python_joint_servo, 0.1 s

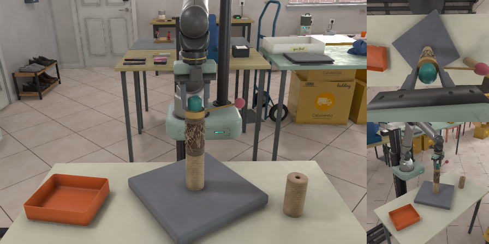R joints -23 10 -26 101 5 70 172, 490 1 318, 0 1 -100, -6 100 1, 51. Torso joints 430. Base. Camera 1335 -32 641, -91 0 -41, 1 100 -2
arm.servo_j([-0.394, 0.180, -0.451, 1.759, 0.091, 1.223, 3.000])
arm.gripper.move(0.051)
torso.move(0.430)
base.move(0.000, 0.000, 0.000)

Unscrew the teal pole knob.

arm.servo_j([-0.625, 0.209, -0.720, 1.759, 0.140, 1.230, 3.010])
